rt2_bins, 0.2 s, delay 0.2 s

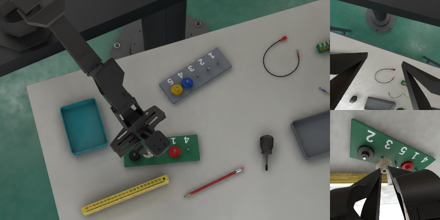R 579 -304 56, 36 11 -93, -32 95 -1, 13. L 314 112 174, -5 1 -100, 5 100 1, 66. Camera 951 -413 1416, -31 13 -94, 42 91 -1

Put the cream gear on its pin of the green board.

0 128 128 125 128 129 128 244 128 128 128 128 128 128 0
